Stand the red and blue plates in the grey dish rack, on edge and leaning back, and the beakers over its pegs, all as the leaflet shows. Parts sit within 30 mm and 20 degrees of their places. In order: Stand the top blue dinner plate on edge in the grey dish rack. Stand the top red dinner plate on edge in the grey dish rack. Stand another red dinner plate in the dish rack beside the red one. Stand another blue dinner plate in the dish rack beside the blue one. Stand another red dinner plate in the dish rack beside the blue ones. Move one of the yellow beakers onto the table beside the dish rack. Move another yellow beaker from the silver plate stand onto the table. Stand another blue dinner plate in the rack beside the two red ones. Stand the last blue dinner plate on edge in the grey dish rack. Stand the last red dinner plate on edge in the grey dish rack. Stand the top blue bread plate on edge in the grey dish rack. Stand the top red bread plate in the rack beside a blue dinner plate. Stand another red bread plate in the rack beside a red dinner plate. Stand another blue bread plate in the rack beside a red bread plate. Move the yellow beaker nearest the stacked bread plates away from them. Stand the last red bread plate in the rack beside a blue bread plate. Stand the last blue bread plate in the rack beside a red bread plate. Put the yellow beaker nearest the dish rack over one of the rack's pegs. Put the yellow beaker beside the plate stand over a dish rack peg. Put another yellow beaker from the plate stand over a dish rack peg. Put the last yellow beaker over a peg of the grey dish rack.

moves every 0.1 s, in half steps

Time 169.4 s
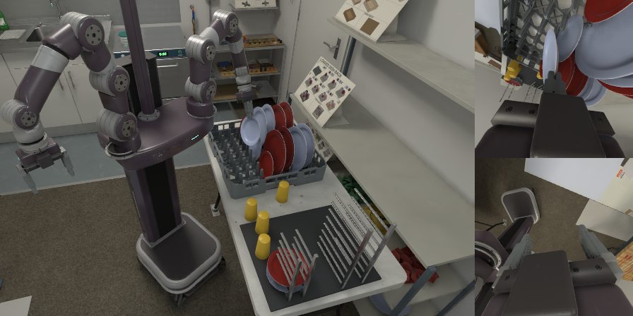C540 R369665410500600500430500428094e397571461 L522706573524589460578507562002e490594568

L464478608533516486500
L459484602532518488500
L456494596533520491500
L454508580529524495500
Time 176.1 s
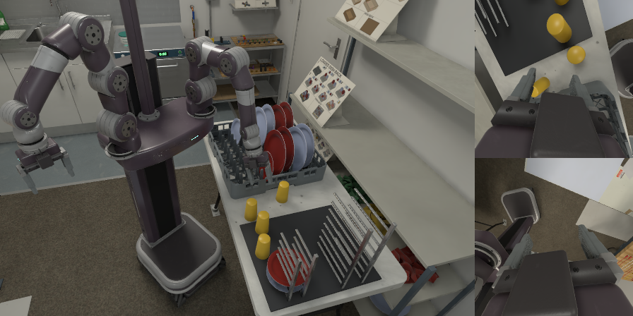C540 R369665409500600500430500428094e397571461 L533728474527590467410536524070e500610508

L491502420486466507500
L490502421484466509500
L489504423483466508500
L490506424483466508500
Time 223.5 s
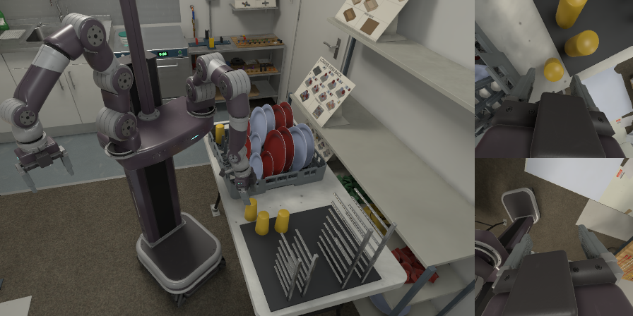C540 R369664409500600500430500428094e398572462 L522741467529595488462500407072e501617480

hold
hold
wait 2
R501498503
R502498504 L498500503
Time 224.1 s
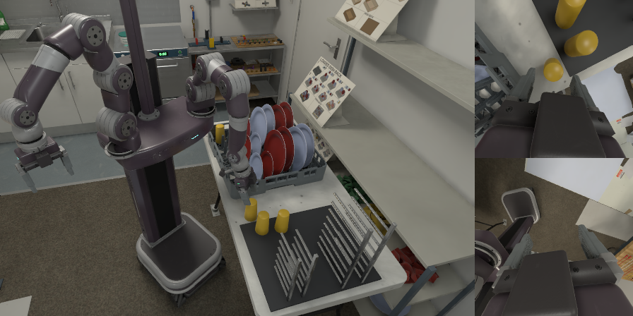C540 R369664409500600500430500428094e398572462 L522741467529595488462500407072e501617481

hold
L501498503
hold
hold
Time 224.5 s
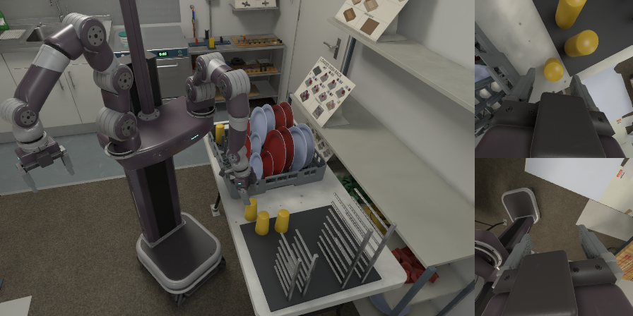C540 R369664410500600500430500428094e398572463 L522741467529595488462500408072e501617481

L503526499
L508550496
L512554496
L514546497
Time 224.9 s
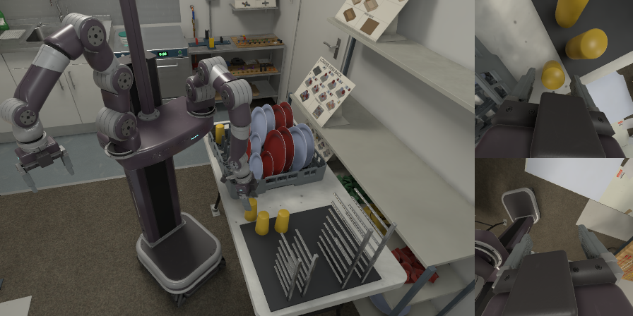C540 R369664409500600500430500428094e398572463 L524750466529595488462500407072e503625478

L511536498
L508528498
L503516499
hold
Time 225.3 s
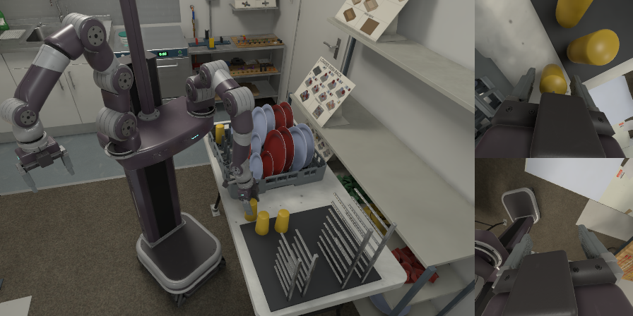C540 R369664409500600500430500428094e398572463 L525756465529595488462500407072e505631477

hold
L502498501500500500460
L502498501500500500460
L501498503500500500460
L499498502
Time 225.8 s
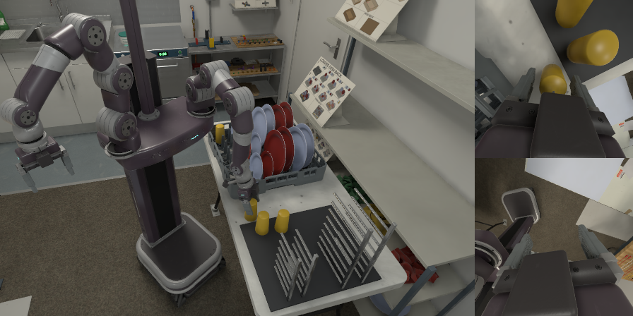C540 R369664409500600500430500428094e398572463 L525756465529595488462500407072e505631478

hold
hold
L501500503499500502460
L501500503500500500490
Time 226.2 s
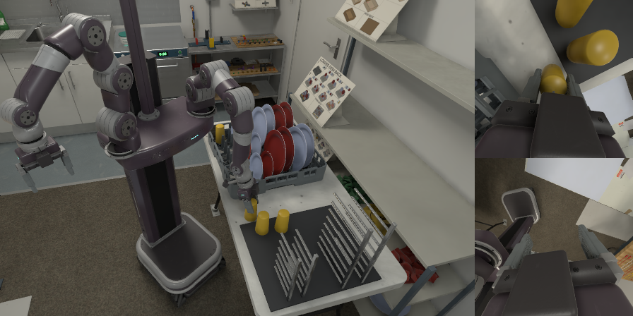C540 R369664409500600500430500428094e398572463 L525755465528595488462500407049e505631478

L499500502500500500490
L499500502500500500490
hold
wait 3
L501484503
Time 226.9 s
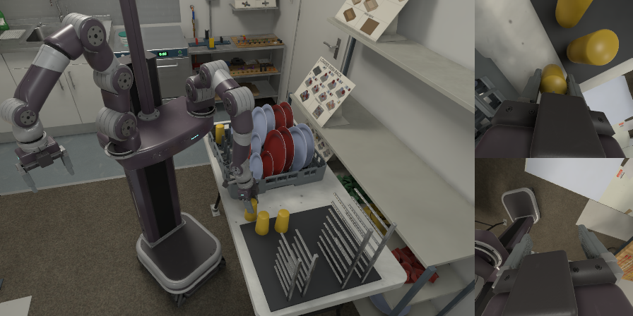C540 R369664409500600500430500428094e398572463 L525756465529595488462500407049e505631478

L501468503
L500454500
L500448500
L499438502
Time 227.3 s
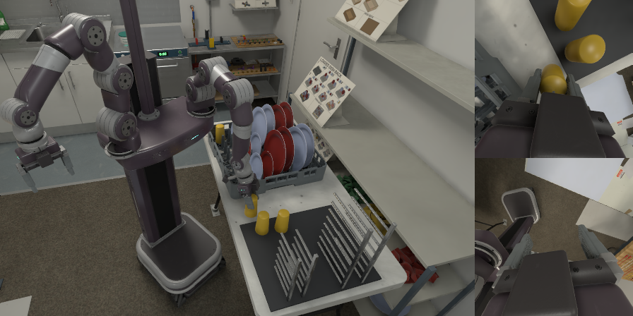C540 R369664409500600500430500428094e398572463 L525747465528595488462500408049e504623479

L501430503
L501420503
L502410504500500500500
L506404521497500501500
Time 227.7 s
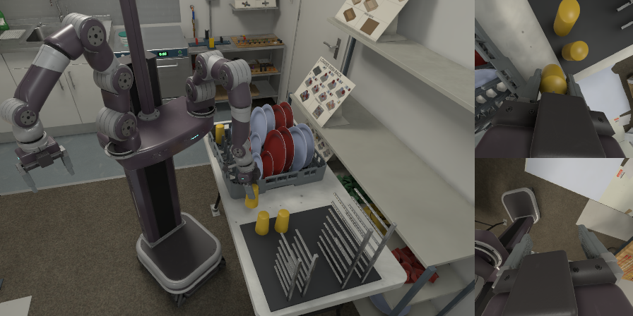C540 R369664409500600500430500428094e398572463 L525733465529595488462500408049e501607484

L513406542494500501500
L522422572494498501500
L526442594499496502500
L527460607502494501500
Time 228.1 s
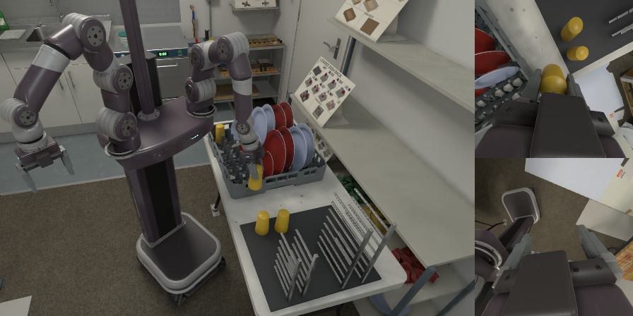C540 R369664409500600500430500428094e398572463 L529715476528595484462496408049e499592502

L526470613503492502500
L522478618506492502500
L520484619507492500500
L514488620507492500500
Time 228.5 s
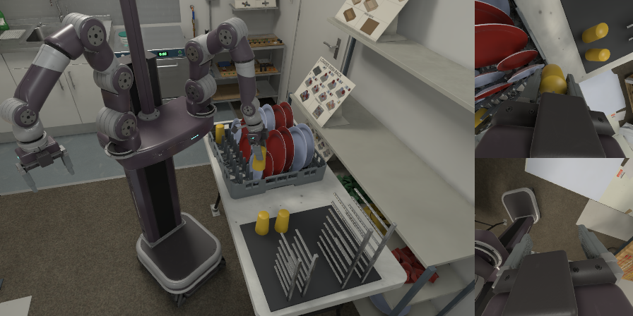C540 R369664410500600500430500428094e398572463 L534708501527595488467498406049e498587519

Re500502500 L511490620507490500500e507486562
L506494624507490500500
L502498626509490501500
L495500626511490502500
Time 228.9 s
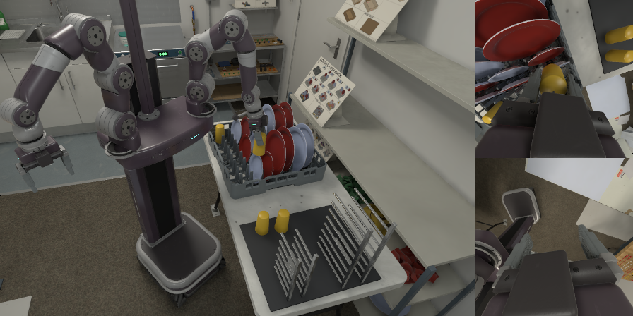C540 R369664410500600500430500428094e398572463 L535707525527596493472501404049e500585532

L488498626511490502500
L479498623511490502500
L471496620512488503500
L463496614512488503500
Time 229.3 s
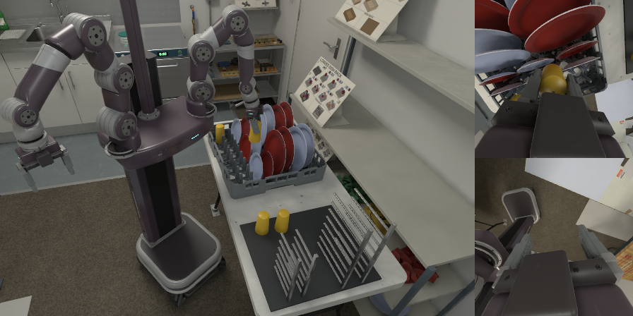C540 R369664410500600500430500428094e398572463 L532708547526596499478505403049e500584546

L453496610511488502500
L438504601508488503500
L427512588505486503500
L414526565499486502500
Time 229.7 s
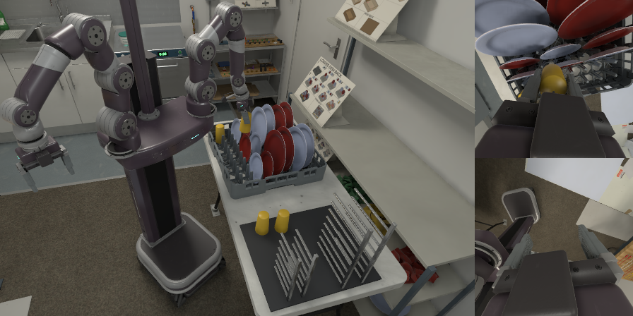C540 R369664410500600500430500428094e398572463 L518709571525597506487509401049e493585558

L406538541496486499500
L408554516492486497500
L418564501489486495500
L438564492490488493500
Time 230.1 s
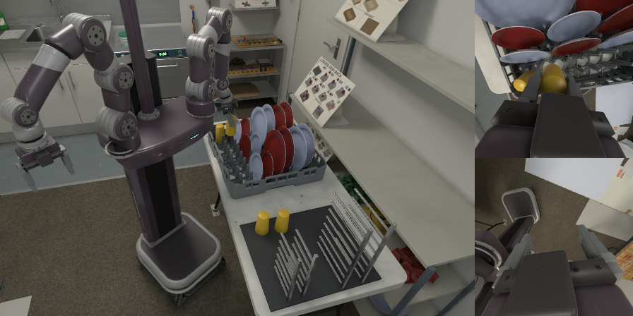C540 R369664410500600500430500428094e398572463 L500720576528596502496503400049e483595575

L459554492493492493500
L482532495
L494512498498498499500
hold
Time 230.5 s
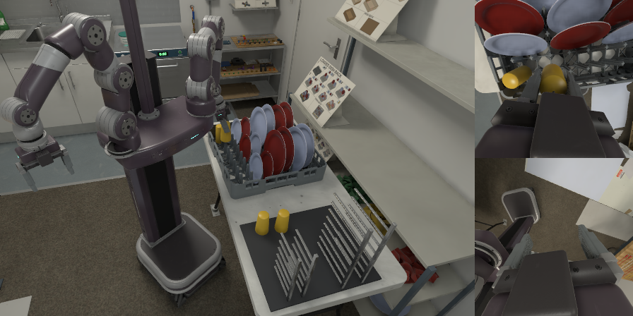C540 R369663410500600500430500428094e398572463 L494727576531595500500500400049e478603582

hold
hold
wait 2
L501500498
L501500496
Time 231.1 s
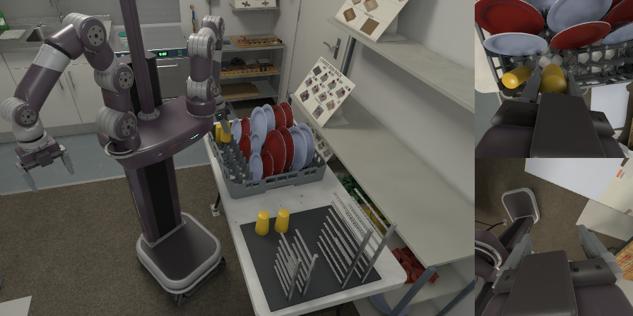C540 R369664410500600500430500428094e398572463 L494727576531595500500500400049e478603583

hold
hold
hold
L499528497
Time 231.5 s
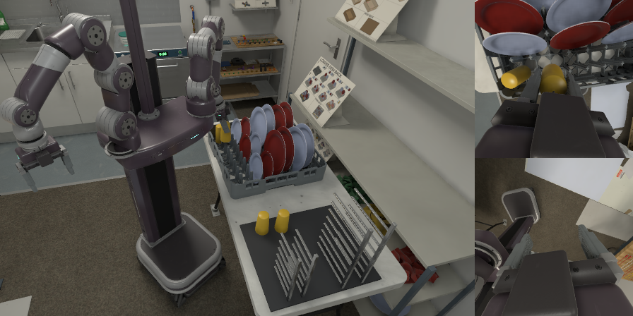C540 R369664410500600500430500428094e398572463 L494728575531595500500500400049e478604582

L499556497
Re500498500 L498570499e502574518
L498570499
L499562497
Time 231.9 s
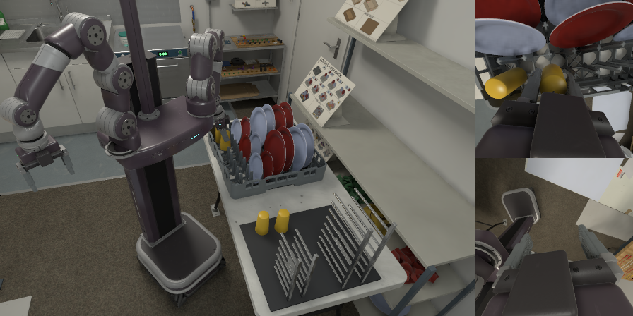C540 R369663410500600500430500428094e398572463 L494743575531595499500499400049e478618587

L499550497
L500536500
L500526500502500501517
L500514500
